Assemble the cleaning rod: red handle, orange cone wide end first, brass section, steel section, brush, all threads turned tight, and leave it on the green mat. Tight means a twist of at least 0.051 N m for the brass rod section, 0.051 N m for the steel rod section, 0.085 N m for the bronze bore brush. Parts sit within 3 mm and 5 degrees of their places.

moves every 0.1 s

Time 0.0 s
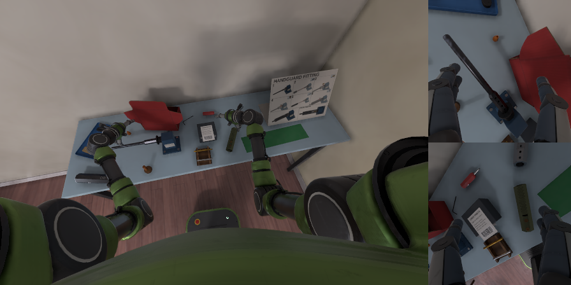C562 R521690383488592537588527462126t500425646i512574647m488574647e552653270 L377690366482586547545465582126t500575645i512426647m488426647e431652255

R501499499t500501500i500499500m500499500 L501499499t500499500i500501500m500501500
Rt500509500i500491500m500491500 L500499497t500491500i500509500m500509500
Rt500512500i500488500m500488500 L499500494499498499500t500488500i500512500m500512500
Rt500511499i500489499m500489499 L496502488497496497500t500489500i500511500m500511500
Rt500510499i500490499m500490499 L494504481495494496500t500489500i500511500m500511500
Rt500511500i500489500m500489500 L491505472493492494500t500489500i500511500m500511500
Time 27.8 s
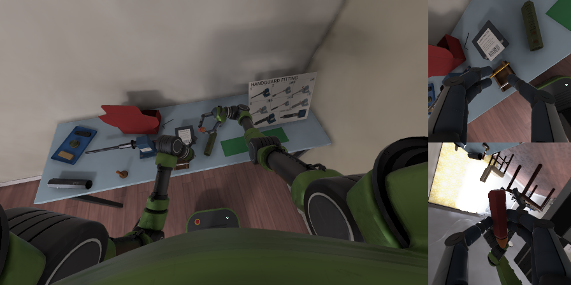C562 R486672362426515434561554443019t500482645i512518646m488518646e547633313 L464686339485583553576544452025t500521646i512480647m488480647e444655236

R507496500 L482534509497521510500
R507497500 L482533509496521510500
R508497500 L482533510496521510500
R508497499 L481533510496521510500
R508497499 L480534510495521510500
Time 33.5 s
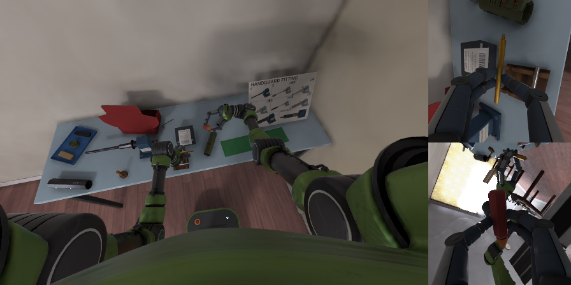C562 R493670365423516439556561445019t500482644i512518646m488518646e551634312 L455711346517575564513562423003t500510644i512489646m488489646e445655237

R500499502505503503500 L523478497516509485500
R500499502505503503500 L523478498516509485500
R500499502505503503500 L523479499515508484500
R500499502506502503500 L523479500515508484500
R500499501506502503500 L522480500515508484500
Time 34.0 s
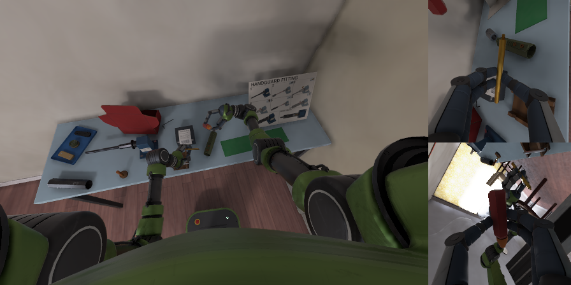C562 R493671367419517443551568448019t500482644i512518646m488518646e551634312 L466701346540552575520575437003t500510644i512489646m488489646e445654229

R499498502505503503500 L522480500515508484500
R499498502505503503500 L523481499515508483500
R499498502505503503500 L524481497515508483500
R500498502506503503500 L524481496516508484500
R500499503506503503500 L525481494516508484500
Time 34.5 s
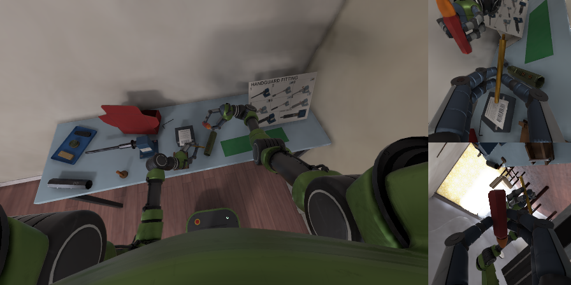C562 R492670368416518448546574451019t500482644i512518646m488518646e551634312 L476692346559523578533581452003t500510644i512489646m488489646e446654226

R499499504505504503500 L526480492516508484500
R499499504505504503500 L526479489515508484500
R499499504505504502500 L527478486515508484500
R499498504505504502500 L527477484516508485500
R499498504505504503500 L527476483516508485500
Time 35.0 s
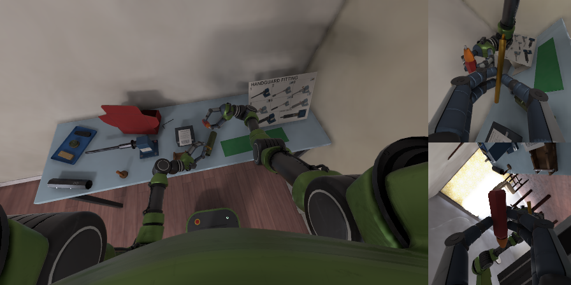C562 R492670371413518454540580455019t500482644i512518646m488518646e551634312 L488682342569490571547581466003t500510644i512489646m488489646e445654224

R500498503505503503500 L525474483516507485500
R500499502506503503500 L523473482516507484500
R501498502506503503500 L521472483516506484500
R501498501506503503500 L518472485517505484500
R501498499506503504500 L515472488517503484500
